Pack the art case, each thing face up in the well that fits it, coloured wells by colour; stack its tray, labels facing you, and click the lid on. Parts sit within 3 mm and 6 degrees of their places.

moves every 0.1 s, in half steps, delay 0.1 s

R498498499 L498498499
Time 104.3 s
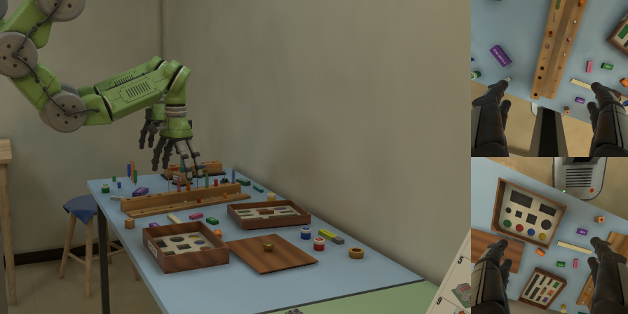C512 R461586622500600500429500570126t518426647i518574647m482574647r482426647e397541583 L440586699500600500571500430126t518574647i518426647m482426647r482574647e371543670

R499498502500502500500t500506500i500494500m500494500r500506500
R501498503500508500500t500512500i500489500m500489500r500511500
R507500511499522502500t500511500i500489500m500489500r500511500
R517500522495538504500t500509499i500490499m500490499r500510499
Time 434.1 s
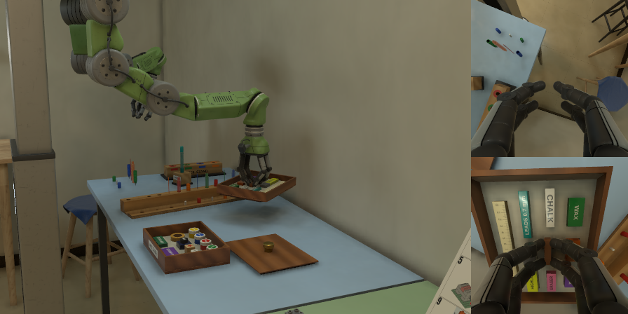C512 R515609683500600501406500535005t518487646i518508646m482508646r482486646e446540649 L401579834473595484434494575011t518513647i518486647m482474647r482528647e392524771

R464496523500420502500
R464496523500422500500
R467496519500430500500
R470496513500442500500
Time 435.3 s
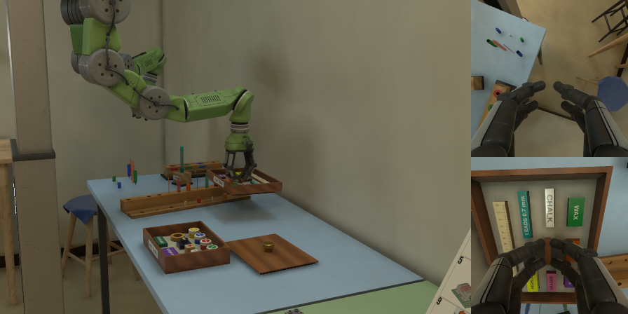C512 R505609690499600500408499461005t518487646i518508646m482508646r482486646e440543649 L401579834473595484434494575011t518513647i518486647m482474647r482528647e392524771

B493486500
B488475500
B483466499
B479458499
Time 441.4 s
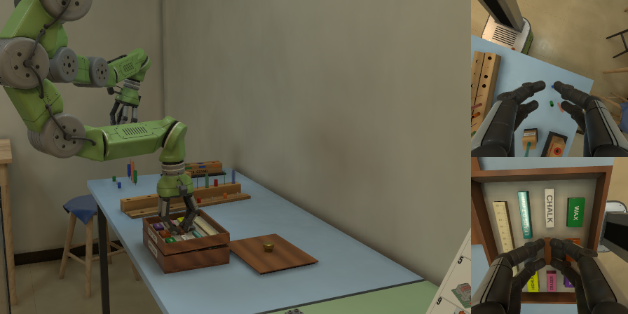C512 R464620600507600502408507461005t518487646i518508646m482508646r482486646e404548546 L397579751473595484434494575011t518513647i518486647m482474647r482528647e387524688

R494498497502500502500
R498500498499500504500
R501504496499500506500
R501504496499500504500
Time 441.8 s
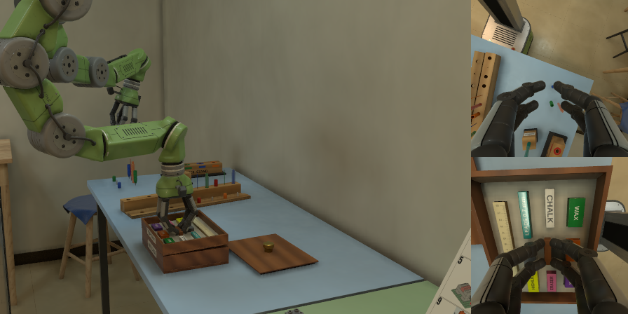C512 R464621600503600502408504461005t518487646i518508646m482508646r482486646e405548547 L397579751473595484434494575011t518513647i518486647m482474647r482528647e387524688

R501500496500500502500
hold
hold
R498502498500500500500t500514494i500479489m500480490r500523489
Rt500501500i500499500m500499500r500501500
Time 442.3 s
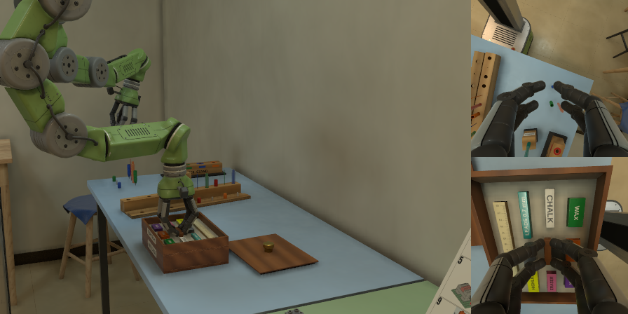C512 R464621600503600501408503461006t518486646i518508646m482508646r482486646e406548548 L397579751473595484434494575011t518513647i518486647m482474647r482528647e387524688

Rt500499500i500501500m500501500r500499500
Rt500499500i500501500m500501500r500499500
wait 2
R499502496t500500499
hold
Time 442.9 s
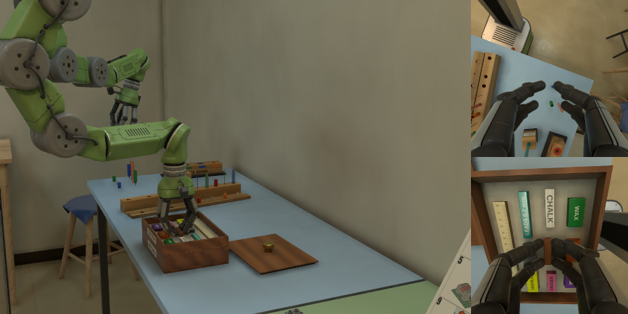C512 R464621600503600502408503461011t518484646i518510646m482510646r482485646e406548548 L397579751473595484434494575011t518513647i518486647m482474647r482528647e387524688

Ri500499499m500499499
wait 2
R498492498t500501500
R498480498
R498456498
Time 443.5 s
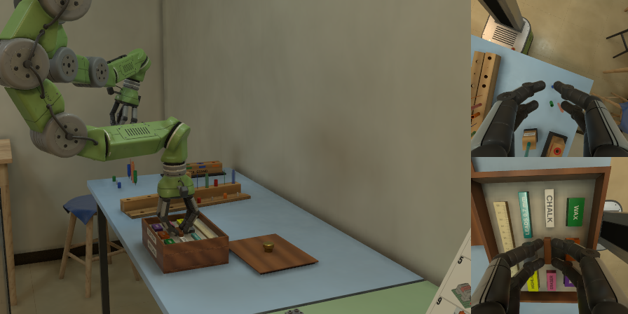C512 R464619600503600501408503461010t518484645i518510646m482510646r482484647e405548548 L397579751473595484434494575011t518513647i518486647m482474647r482528647e387524688

R498442498i500502500m500501500
R498450498t500501501i500505501m500505501
R498472498i500506501m500506501
R500486498t500500501
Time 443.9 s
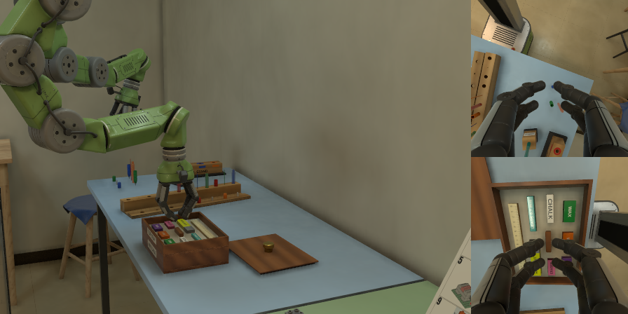C512 R464609600503600501408503461013t518485646i518514646m482514646r482484646e405545547 L396579751473595484434494575011t518513647i518486647m482474647r482528647e387524688

hold
hold
hold
hold
R500498498500504500500t500494500i500505500m500506500r500495500
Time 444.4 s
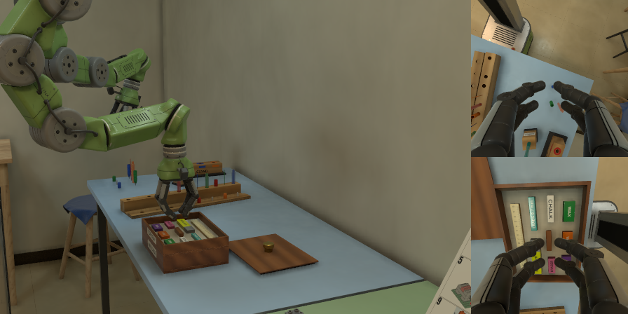C512 R464609600503600501408503461015t518485647i518516647m482516647r482484646e405545547 L397579751473595484434494575011t518513647i518486647m482474647r482528647e387524688

R507498497500512500500t500493500i500506500r500494500
R519500497500530500500
R531500499500548500500t500498500m500503500r500497500
R543498499500562500500
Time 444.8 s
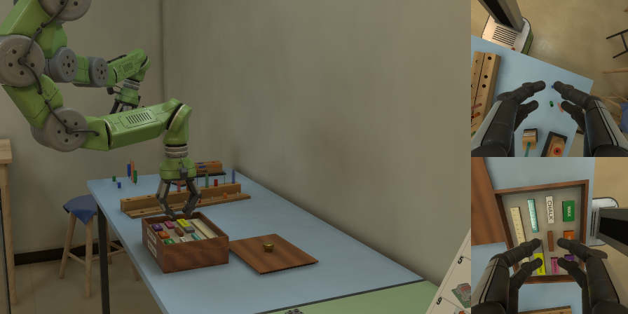C512 R467609600503600501403503476027t518478647i518521647m482521647r482479646e408545550 L397579751473595484434494575011t518513647i518486647m482474647r482528647e387524688

R549498497500572500500
R551498500500576500500
R551500500500578500500
R551498498500578500500
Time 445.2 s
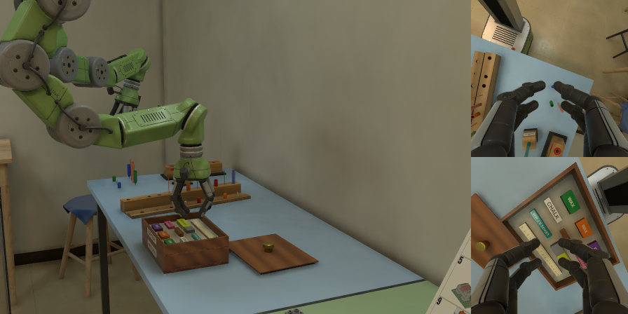C512 R479609601502600499407502536028t518478647i518522647m482522647r482478646e415543555 L397579751473595484434494575011t518513647i518486647m482474647r482528647e387524688

R551498498500576498500
R551498498500576498500
R551498498500578500500
R551498498502578500500
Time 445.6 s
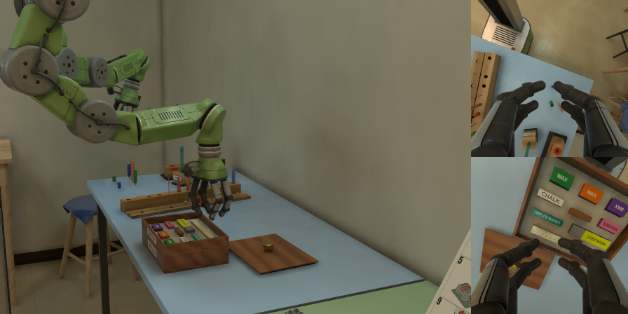C512 R488609600501600498436502577028t518478647i518522647m482522647r482478646e424541560 L397579751473595484434494575011t518513647i518486647m482474647r482528647e387524688

R551498498502578498500
R551498498500576498500
R551498498500576498500
R551498498500578498500
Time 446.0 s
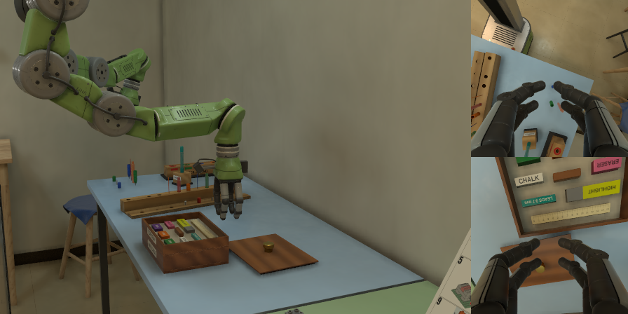C512 R500609601500600498488502599028t518478647i518522647m482522647r482478646e434538564 L397579751473595484434494575011t518513647i518486647m482474647r482528647e387524688

R551498498502578498500
R551498498502576498500
R549502497500576498500
R549512497500578498500e550490516 Le502498502
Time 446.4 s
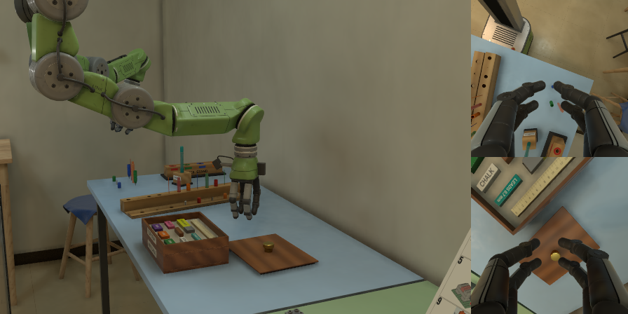C512 R511609601500600499544501590028t518478647i518522647m482522647r482478646e444534568 L397579751473595484434494575011t518513647i518486647m482474647r482528647e387524688

R549526497502576498500
R545540497502566498500
R537546498500554498500
R523538497500536498500
